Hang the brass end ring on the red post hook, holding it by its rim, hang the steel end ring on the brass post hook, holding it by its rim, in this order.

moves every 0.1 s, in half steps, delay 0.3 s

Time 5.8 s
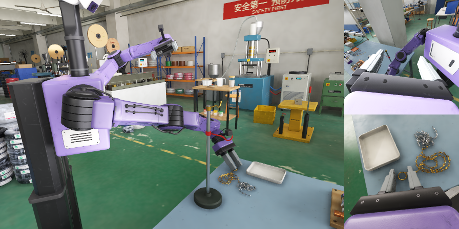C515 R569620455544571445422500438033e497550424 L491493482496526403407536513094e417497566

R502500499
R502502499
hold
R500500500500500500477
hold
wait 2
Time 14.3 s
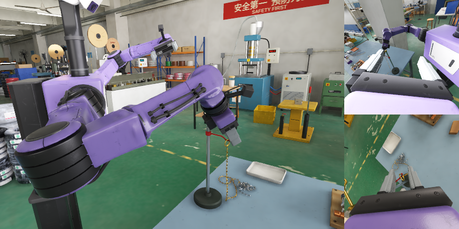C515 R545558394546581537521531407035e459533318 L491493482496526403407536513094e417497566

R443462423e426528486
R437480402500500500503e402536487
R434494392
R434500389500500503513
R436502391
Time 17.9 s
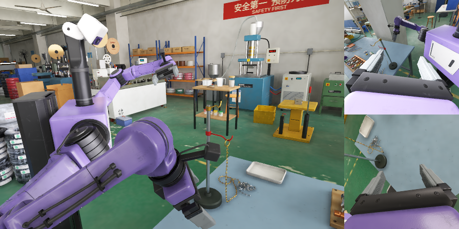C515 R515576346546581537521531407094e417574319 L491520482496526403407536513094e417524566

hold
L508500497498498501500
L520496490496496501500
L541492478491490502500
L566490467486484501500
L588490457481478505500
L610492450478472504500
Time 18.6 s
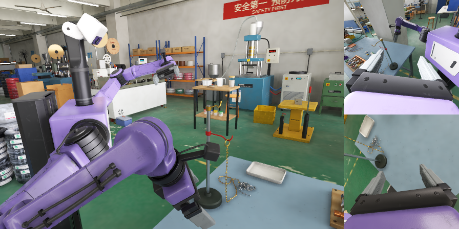C515 R514576347546581537521531407094e417574319 L495520481499523403407535510094e419524565

L630498442476466506500
L649510438476460506500
L663524432476454508500e590518450
L671542431479448512500e596530444
L673564432483444513500
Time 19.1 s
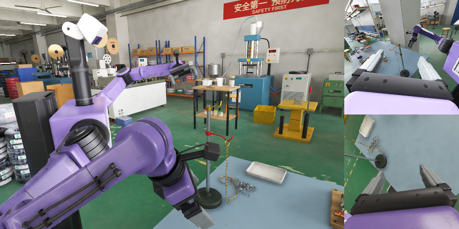C515 R514576347546581537521531407094e417574319 L520518469519508402406531484094e434523558

L668586433488442517500
L657610434493440521500
L639632435498440527500
L615652436504442532500
L588664437510444535500e561570409
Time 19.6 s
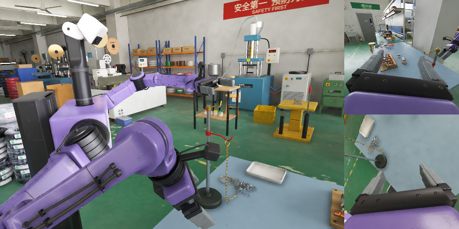C515 R515576347546581537521531407094e417574319 L559534453557501418419517444094e456531542

L559670439514450537500e551572410
L532672440516456541500e541572410
L506664442517464542500e529568417
L486652445517470542500e520558421
L471636449516476541500e512554430
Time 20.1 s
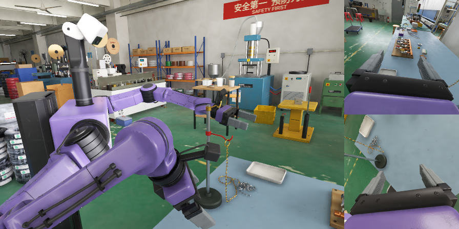C515 R515576346546581537521531407094e417574319 L578570439581525447444504417094e470546521

L463616455515482536500e508542435
L461592462513486530500e504532449
L468566472510490523500e501522459
L477540483507494515500e500514474
hold
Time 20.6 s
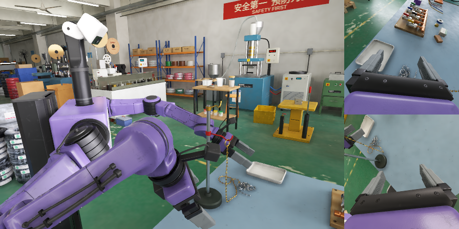C515 R515577346546581537521531407094e417574319 L573600427577554466460500409094e473558506

L496506498
hold
hold
hold
L504510505500494500471
L508522507499486498460
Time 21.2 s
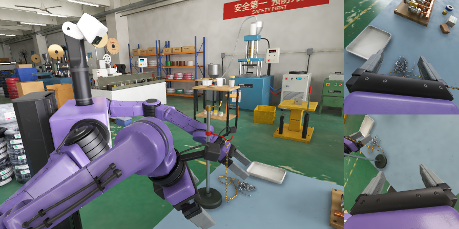C515 R515576346546581537521531407094e417574319 L570605425574560470462500408094e473560503

L511530507499482498460
L509530505499480498460
L511530507500482497469
L508532507500484497500
L505532504
L501530502
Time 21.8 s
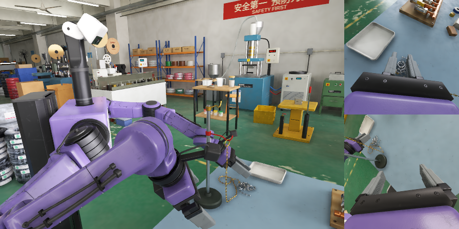C515 R515576346546581537521531407094e417574319 L572611426577560478473500404011e472563498

L501526502500498500500
L500518500
hold
L500504500
hold
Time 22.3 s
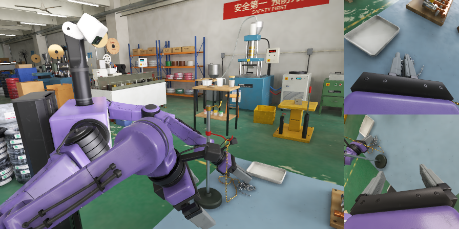C515 R515576346546581537521531407094e417574319 L573617427579559483478500402011e472567495

hold
hold
L498498501500500500489
hold
hold
L500500500
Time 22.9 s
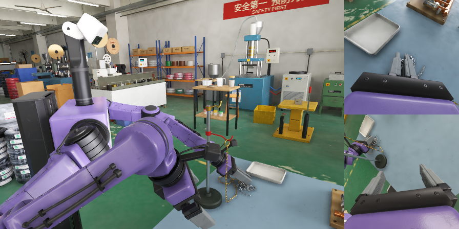C515 R515576346546581537521531407094e417574319 L573618427579559483479500402001e471567494

hold
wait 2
L500484500
L498466501
L494442502497498500500
L486426505494496502500
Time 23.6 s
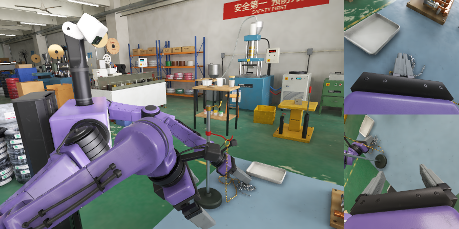C515 R515576346546581537521531407094e417574319 L573618427579559483479500402001e472566495

L476408511485492504500
L463398514478490507500
L455390517475488507500
L453388518473486508500
L455388517473486508500
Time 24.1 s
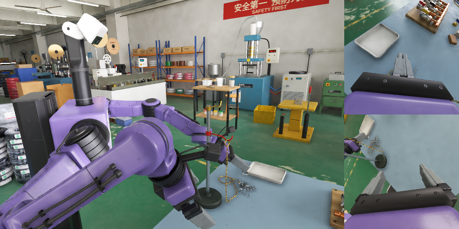C515 R515577346546581537521531407094e417574319 L569600428579559481483492402001e473556503

L455390517473486508500
L454390515473486508500
L452390517473486508500
L453388518473486508500
L453388518473486508500
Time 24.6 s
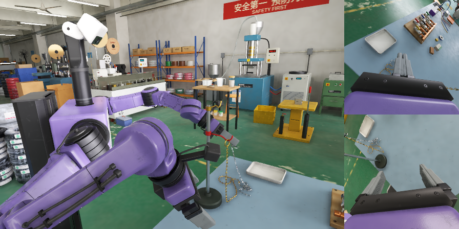C515 R515576346546581537521531407094e417574319 L557572433578559477495469405001e470544516

L453388518473486508500
L455390517473486508500
L459400516476488508500
L463412514479490506500
L470430510484492505500
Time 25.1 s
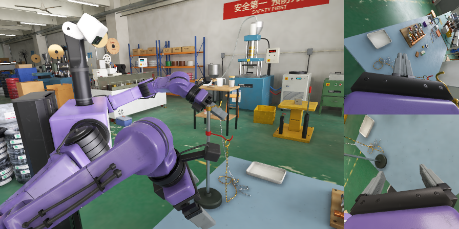C515 R515576346546581537521531407094e417574319 L546547437577558473508450414001e466534524

L478448507488494504500
L488472504492496503500
hold
hold
hold
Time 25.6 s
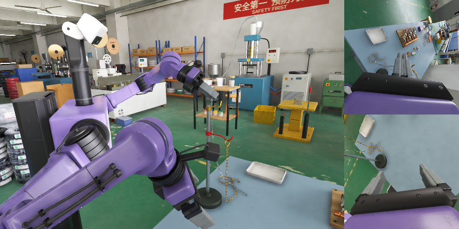C515 R515576346546581537521531407094e417574319 L541534439576558471514441420001e463528526

hold
hold
hold
hold
hold
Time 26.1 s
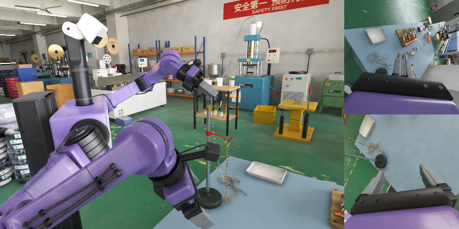C515 R515576346546581537521531407094e417574319 L541534439576558471514441421001e463528526

hold
hold
hold
hold
hold
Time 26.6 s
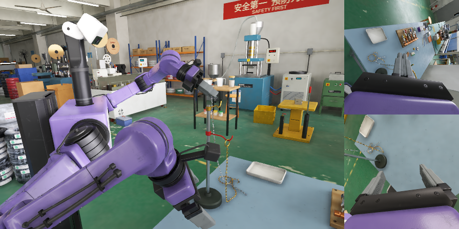C515 R515576346546581537521531407094e417574319 L541534439576558471514441421001e463528526

hold
hold
hold
hold
hold
L509498488
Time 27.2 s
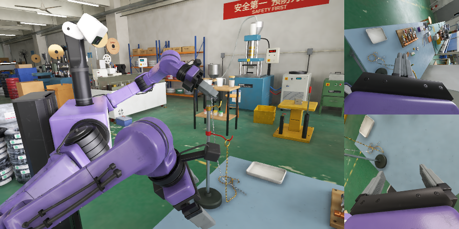C515 R515576346546581537521531407094e417574319 L541534439576558471514441421001e463528526

L516496475
L522494463
L522494460
L514498466
L504502476
L495506484
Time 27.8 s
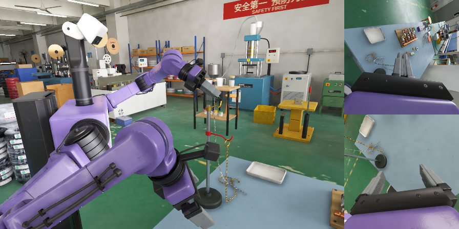C515 R515576346546581537521531407094e417574319 L544533433576558471514441420001e464528519

L493508488
L491510489
L493512491
L494512492
L496512495
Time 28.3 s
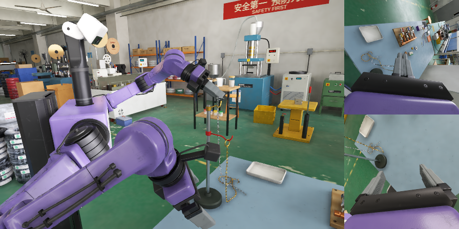C515 R515576347546581537521531407094e417574319 L544534429576558471514441421001e465528516

L496512495
L496512495
L495512496
L495512496
L496508498
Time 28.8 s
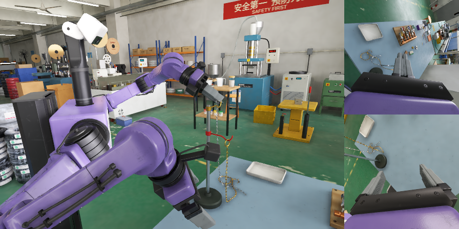C515 R515576346546581537521531407094e417574319 L543537427576558471514441421001e465529516

hold
hold
hold
hold
hold
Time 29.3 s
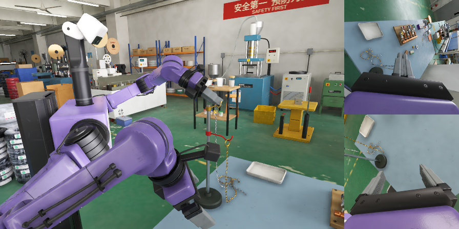C515 R515576346546581537521531407094e417574319 L542539427576558471514441421001e466529516

L500502503500500500510
L500502503500500500507
L498500504
L492494509
L482486519
L469476534
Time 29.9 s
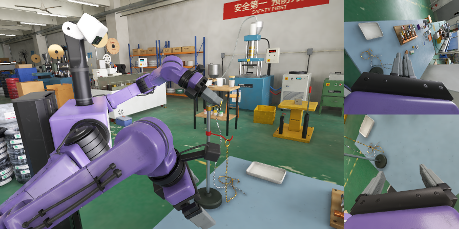C515 R515576347546581537521531407094e417574319 L542540427576558471514441420006e466529516

L459466545
L453456547
L447450543
L444442536
L445440530501500502522
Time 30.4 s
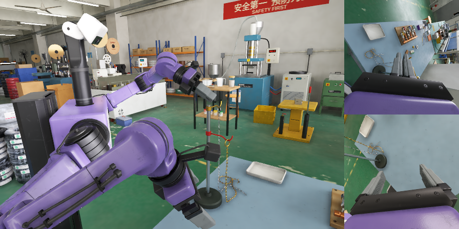C515 R515576347546581537521531407094e417574319 L534533435577557471514441421006e462526525

L448440528
L452444527500500500540
L460454521500500500540
L469466516500500500540
L483482508501500502526
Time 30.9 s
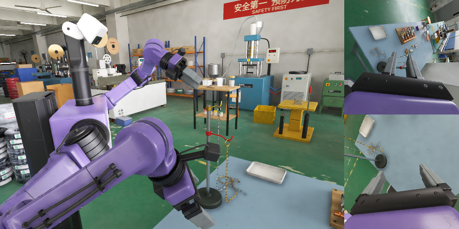C515 R515576346546581537521531407094e417574319 L523521441577557471514441421048e455520531

hold
hold
hold
hold
hold
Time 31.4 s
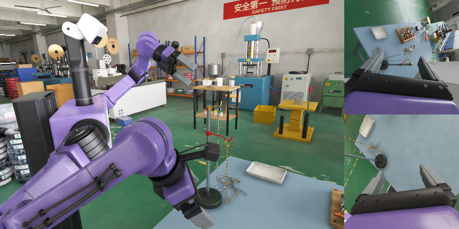C515 R515576346546581537521531407094e417574319 L519516443576558471514441420094e453518533

hold
hold
hold
hold
hold
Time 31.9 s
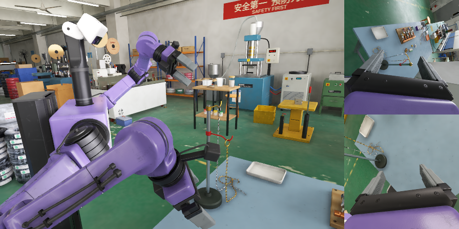C515 R515576346546581537521531407094e417574319 L519516443576558471514441420094e453518533

hold
hold
hold
hold
hold
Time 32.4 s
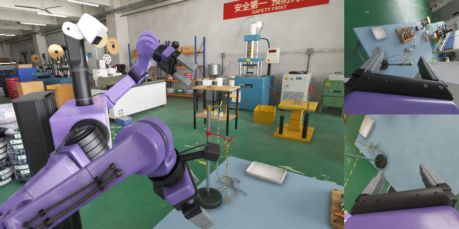C515 R515576346546581537521531407094e417574319 L519516443576558471514441420094e453518533

done
